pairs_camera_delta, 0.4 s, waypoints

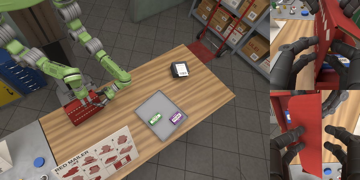R -304 64 1023, 0 53 85, 59 68 -43, 36, tips 18 -26 146, 18 26 146, -18 26 146, -18 -29 147. L -258 91 1089, -77 63 2, -59 -73 36, 7, tips 18 22 143, 18 0 144, -18 -3 144, -18 18 144. Base. Camera 2009, 4 -47 -88

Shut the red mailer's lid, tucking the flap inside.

R: position x=+0 y=+1 z=+1 rotation rx=-0.1 ry=+0.2 rz=-0.1 grip=-24 thumb thumb_x=+0 thumb_y=+9 thumb_z=-2 index index_x=+0 index_y=-14 index_z=-4 middle middle_x=+0 middle_y=-13 middle_z=-4 ring ring_x=+0 ring_y=+14 ring_z=-4 | L: position x=+0 y=+0 z=+0 rotation rx=+0.0 ry=-0.1 rz=-0.1 grip=+20 thumb thumb_x=+0 thumb_y=+13 thumb_z=+2 index index_x=+0 index_y=-16 index_z=+1 middle middle_x=+0 middle_y=-16 middle_z=+0 ring ring_x=+0 ring_y=+12 ring_z=+1 | base forward=+0 left=+0 turn_left=+0.0
